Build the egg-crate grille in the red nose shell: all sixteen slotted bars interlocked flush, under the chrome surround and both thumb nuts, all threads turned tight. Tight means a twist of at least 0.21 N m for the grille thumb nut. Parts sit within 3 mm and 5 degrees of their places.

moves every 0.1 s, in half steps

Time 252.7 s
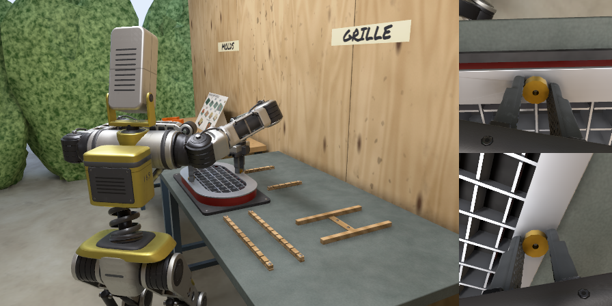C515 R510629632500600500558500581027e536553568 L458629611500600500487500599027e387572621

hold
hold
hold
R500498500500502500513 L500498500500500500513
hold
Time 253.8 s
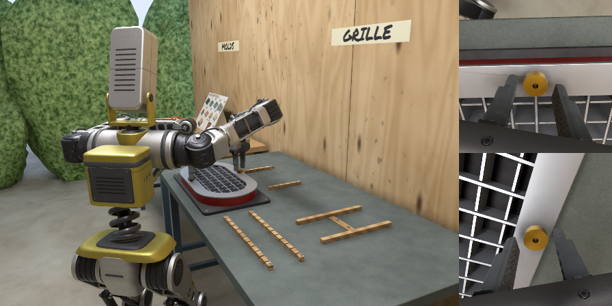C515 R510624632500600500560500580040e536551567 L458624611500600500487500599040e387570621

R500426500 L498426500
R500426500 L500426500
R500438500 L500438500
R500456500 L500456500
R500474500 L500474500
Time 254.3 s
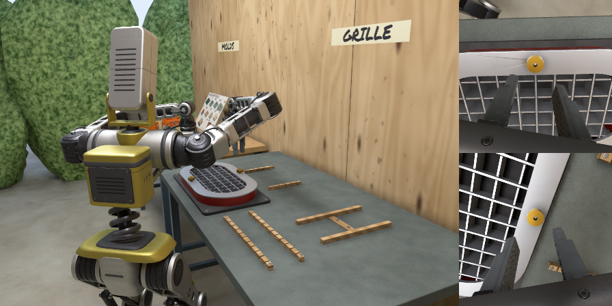C515 R510606632500600500559500580040e535545564 L458606611500600500487500599040e387561620

hold
hold
hold
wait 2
R500502500 L500502500
hold
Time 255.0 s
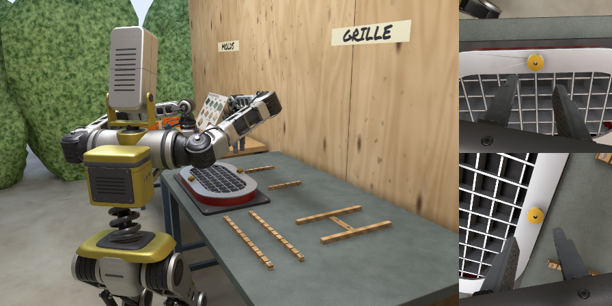C515 R510605632500600500560500580040e535545564 L458605611500600500487500599040e387560620

L500502500
hold
hold
hold
hold
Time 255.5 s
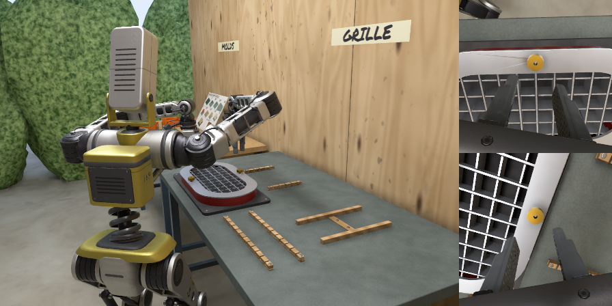C515 R510605632500600500560500580040e535545564 L458606611500600500487500599040e387560620

hold
hold
hold
hold
hold
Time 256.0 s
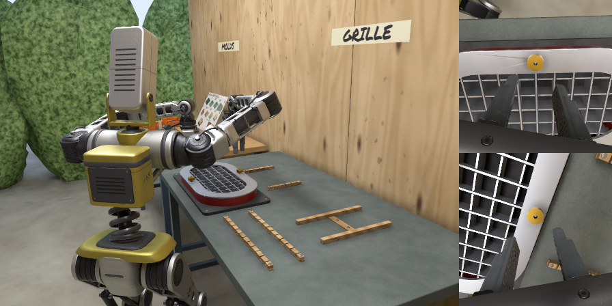C515 R510605632500600500560500580040e535545564 L458606611500600500487500599040e387560620

done
